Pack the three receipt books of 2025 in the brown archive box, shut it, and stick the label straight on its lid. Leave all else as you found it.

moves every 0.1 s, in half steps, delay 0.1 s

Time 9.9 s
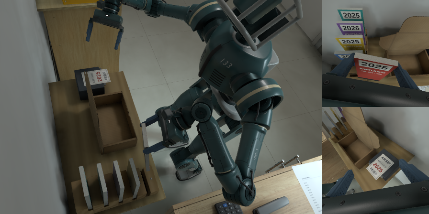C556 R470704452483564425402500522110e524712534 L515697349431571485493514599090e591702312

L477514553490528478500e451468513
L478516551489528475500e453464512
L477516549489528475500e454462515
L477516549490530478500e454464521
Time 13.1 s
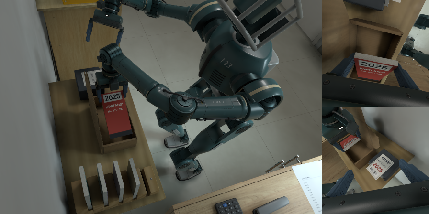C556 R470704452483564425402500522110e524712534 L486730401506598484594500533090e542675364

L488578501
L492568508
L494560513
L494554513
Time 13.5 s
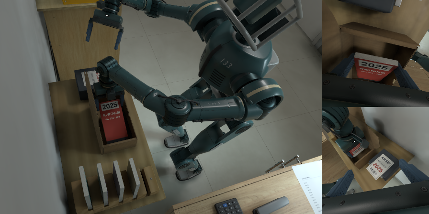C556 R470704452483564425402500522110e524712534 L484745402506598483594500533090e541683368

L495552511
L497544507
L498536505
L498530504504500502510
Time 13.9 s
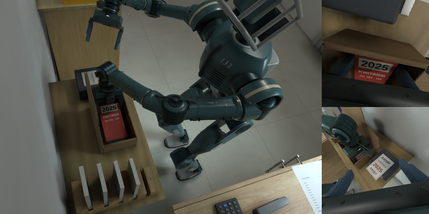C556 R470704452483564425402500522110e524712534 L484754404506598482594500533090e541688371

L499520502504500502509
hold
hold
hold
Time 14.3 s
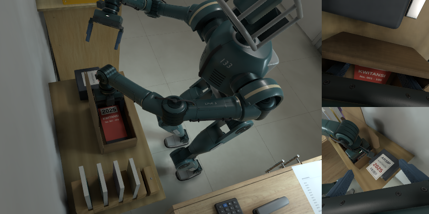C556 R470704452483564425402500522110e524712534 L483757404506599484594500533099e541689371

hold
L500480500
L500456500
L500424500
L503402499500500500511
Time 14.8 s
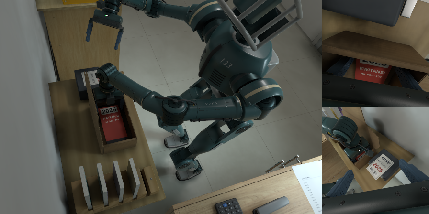C556 R470704452483564425402500522110e524712534 L483751404506599484594500533099e541685370

L511396490502492505500
L521402477505484513500
L531414463509478519500
L535422459513474521500
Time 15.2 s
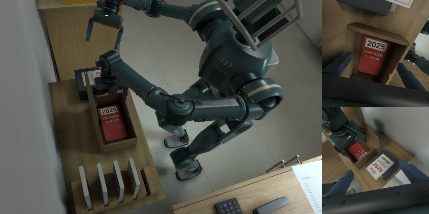C556 R470704452483564425402500522110e524712534 L486730401500599486591505540110e544674357

L537428455512470523500
L538428453512470523500
L536432452512470523500
L532438451512472523500
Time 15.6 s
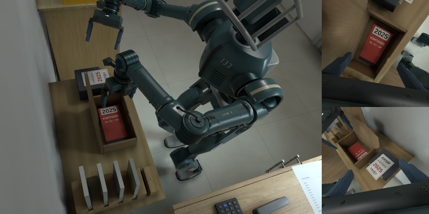C556 R470704452483564425402500522110e524712534 L494715392486599494579515559110e555667339

L528446447512470523500
L526452441512470523500
L522464440512472523500
L517472436512472523500
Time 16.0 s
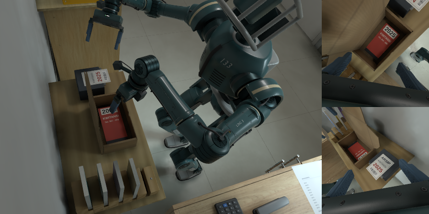C556 R470704452483564425402500522110e524712534 L500704380470595497562522576110e567665325

L513478431512470523500
L511482430510470522500
L511486430510472522500
L510488428511472525500
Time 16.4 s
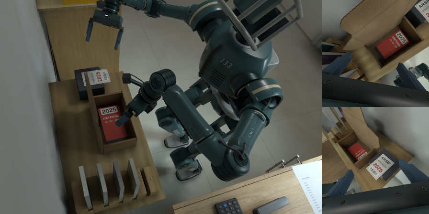C556 R470704452483564425402500522110e524712534 L503699366455589497540524588110e581668315

L510486428511470525500
L512486429512470523500e567512471
L512486429512472523500e568510475
L511484426511472525500
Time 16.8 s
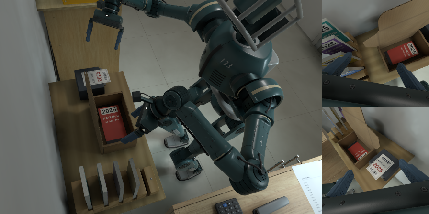C556 R470704452483564425402500522110e524712534 L505696351441581493517521596110e595671308

L512484427511470525500
L512486427512470523500
L510488428510472522500
L505496428509472524500
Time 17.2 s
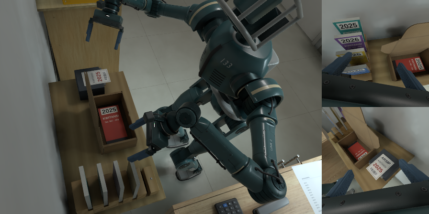C556 R470704452483564425402500522110e524712534 L507693336431571486493513599110e608675305

L497514433511472525500
L487532440512472523500
L483536453508478517500
L486530468505484513500
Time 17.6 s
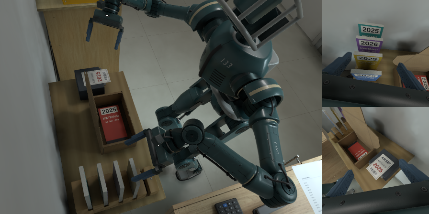C556 R470704452483564425402500522110e524712534 L506697323424560476472503596110e614679304

L492516483
L498506495
hold
hold
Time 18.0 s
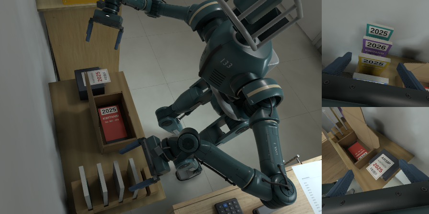C556 R470704452483564425402500522110e524712534 L505700320423557473467500594110e615680304

hold
L492510499
L485522495
L477536492
L476540490500498500493
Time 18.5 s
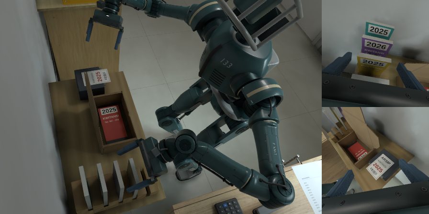C556 R470704452483564425402500522110e524712534 L502704319423557473467500595110e613681304

L477538492
L481530494500500500500
L491516496
hold
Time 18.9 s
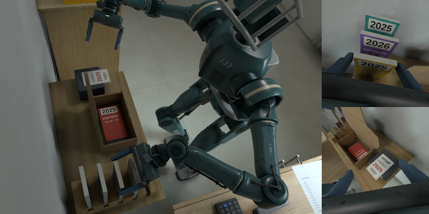C556 R470704452483564425402500522110e524712534 L498710317423557473467500594103e610683304

L500500500
L500500500500500500480
hold
hold
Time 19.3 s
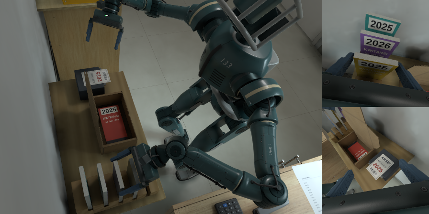C556 R470704452483564425402500522110e524712534 L498710317423557473467500594093e610683304

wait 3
L499500502500500500492
hold
hold
L500500500
hold
hold
L500482500e499488497
L500460500e499482502
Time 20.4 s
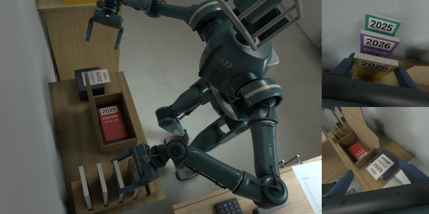C556 R470704452483564425402500522110e524712534 L498710318423558473467500594090e610682304

L499430502e496478500
L499418508e486478503
L488426536500502500500e467476505
L479448567499504497500e448476510
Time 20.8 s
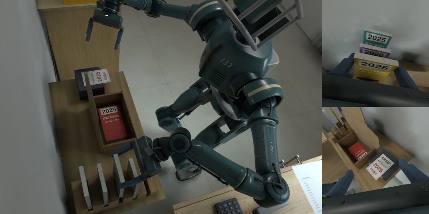C556 R470704452483564425402500522110e524712534 L497695320423558473467500595090e607678305

L472468595497504497500e430478515
L472482604497506497500e422476523
L482492601495512491500
L495498592493518486500
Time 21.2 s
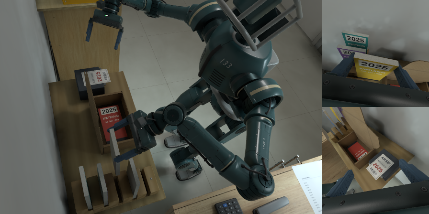C556 R470704452483564425402500522110e524712534 L492690340424560476472504596090e592673309

L507502579491524481500
L515504570490528478500
L518508563490528478500
L517510560490528478500
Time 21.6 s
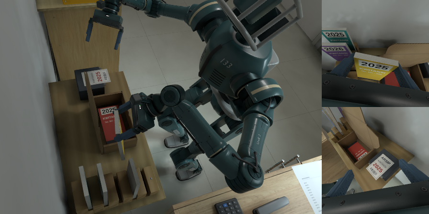C556 R470704452483564425402500522110e524712534 L495692355430570485492513599090e585670312

L511512555488528477500
L506514551488528477500
L501520548488528477500
L496520544490528478500
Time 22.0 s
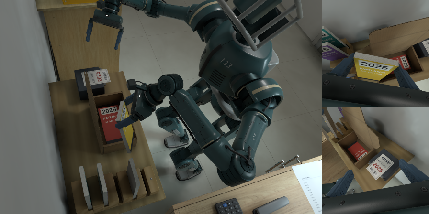C556 R470704452483564425402500522110e524712534 L496695366440580492514521597090e578667316

L494522543491528476500
L493522541489528475500
L493522541488530477500
L493522541488530477500
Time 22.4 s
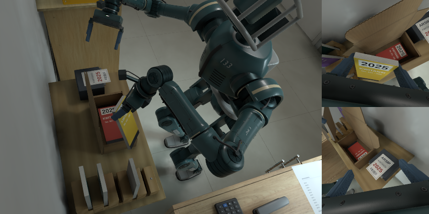C556 R470704452483564425402500522110e524712534 L495699375453588497538524589090e570666322

L493522541488528477500
L491520540488528477500
L494520539488528477500
L494520539488528477500
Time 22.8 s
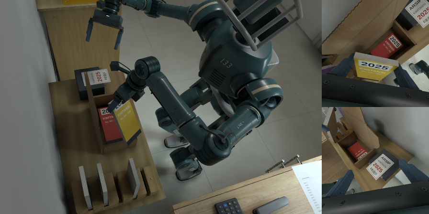C556 R470704452483564425402500522110e524712534 L493704383468595497559523577090e561665331

L494520539490528478500
L494520539488528477500
L494520539488528477500
L492518538488528477500
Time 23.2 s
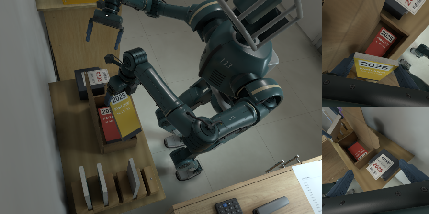C556 R470704452483564425402500522110e524712534 L492708392483598494577517562090e553665341

L493518536488528477500
L495518537488528477500
L493518536488526477500
L494518534490526478500
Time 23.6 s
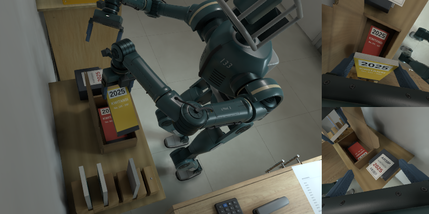C556 R470704452483564425402500522110e524712534 L491712399498599488590507544090e547666355

L494514528490522483500
L496508518494514489500
L499504508496506494500
hold
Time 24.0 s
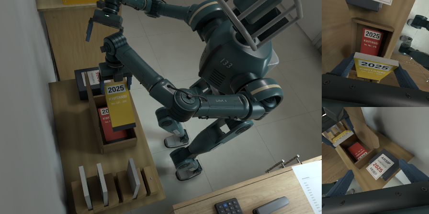C556 R470704452483564425402500522110e524712534 L490714403506599484594500533090e544667364

L500500500
L500498500
L500500500
L497512497
L492530494
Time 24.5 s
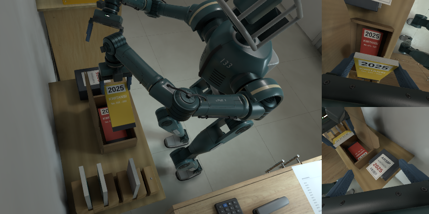C556 R470704452483564425402500522110e524712534 L490715403506598484594500533090e543668364

L485556489
L481578488
L481588488
L484584491
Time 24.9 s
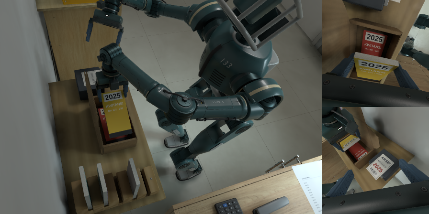C556 R470704452483564425402500522110e524712534 L486730401506598484594500533090e542675364

L488572501
L492562509
L494554515
L494552513
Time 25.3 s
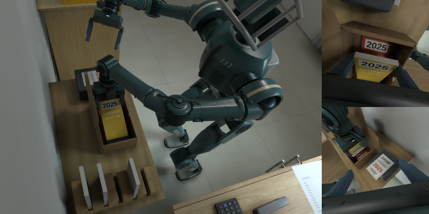C556 R470704452483564425402500522110e524712534 L484743402507598482594499533090e541682368

L496546509
L498540505
L498534505
L498530504504500502510
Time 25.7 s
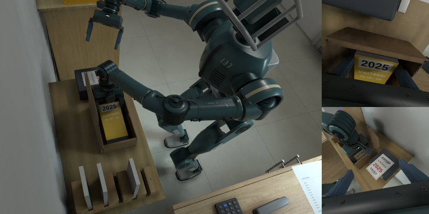C556 R470704452483564425402500522110e524712534 L484752404507598482594500533090e541687370

L498518504504500502509
hold
hold
hold
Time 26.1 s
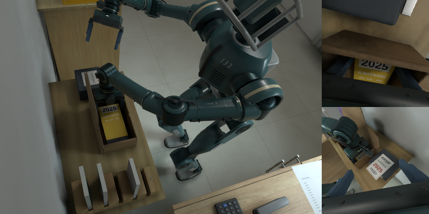C556 R470704452483564425402500522110e524712534 L484754404506598484594500533099e541688370

hold
L500482500
L500458500
L502426501
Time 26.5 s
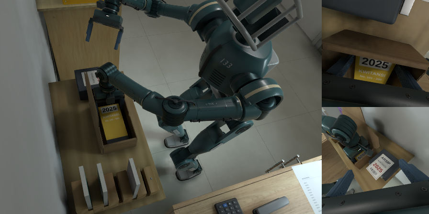C556 R470704452483564425402500522110e524712534 L484750404506599484594500533099e541686369

L505404498499498502511
L513398486503492508500
L524402471507482514500
L533410460511474520500
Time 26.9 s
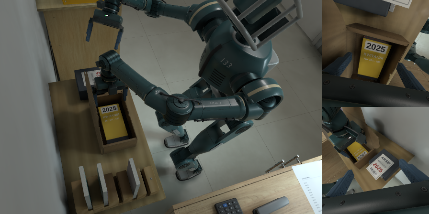C556 R470704452483564425402500522110e524712534 L486730401501599486592504539110e543675361

L538414458512472523500
L539418456512472523500
L535418454512472523500
L530424452512470523500
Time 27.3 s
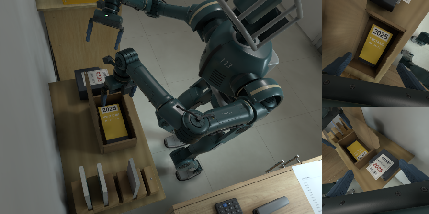C556 R470704452483564425402500522110e524712534 L494713392486599493581515557110e553667342

L525430448512470523500e554468436
L517440442512470523500
L509448439512472523500
L498460434510472522500
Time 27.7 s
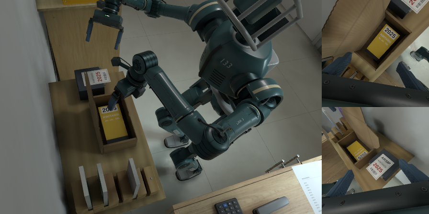C556 R470704452483564425402500522110e524712534 L498700380471596497563522574110e564662329

L492468429510472522500
L485474424512470523500
L481480420512470523500
L480484417512472523500
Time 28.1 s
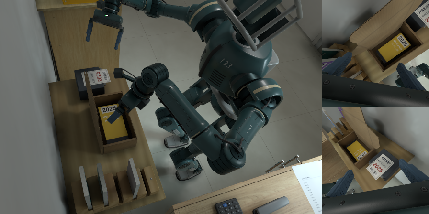C556 R470704452483564425402500522110e524712534 L495694365456590497542524588110e574664320

L480484417511472525500
L481482420511472525500
L479482419512470523500
L479482419510470522500
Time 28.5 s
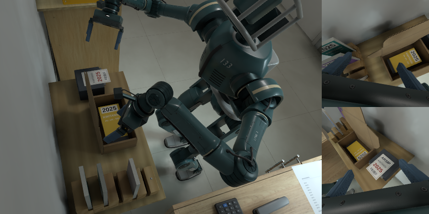C556 R470704452483564425402500522110e524712534 L491690348443582494519521596110e583668313

L480484417509472524500
L481482418511472525500
L482482416511472525500e532506486
L481484418511470525500e527508488
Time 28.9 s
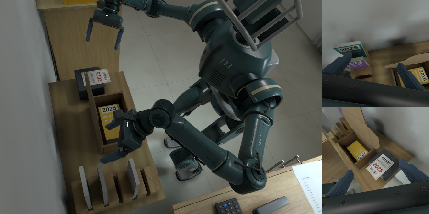C556 R470704452483564425402500522110e524712534 L487687331432572487496515599110e590670310

L480492421511470525500e522514490
L477514429512472523500
L476534435510474522500
L480536452507478518500
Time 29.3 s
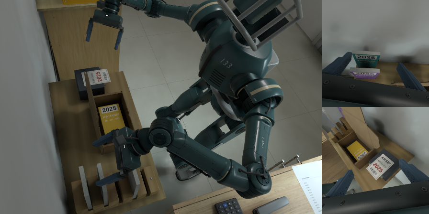C556 R470704452483564425402500522110e524712534 L482689315424561477474504596110e593674308

L487528470505484513500
L493516486
hold
hold
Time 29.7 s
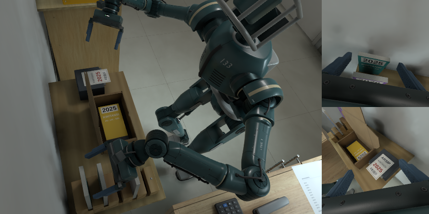C556 R470704452483564425402500522110e524712534 L480693311423557473467500594110e594677308

hold
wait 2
L492510499
L485522495
L477536492
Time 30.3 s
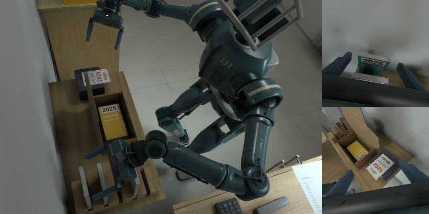C556 R470704452483564425402500522110e524712534 L479695311423557473467500594110e593678308

L475540491500500500493
L478538490
L481530494
L489516495
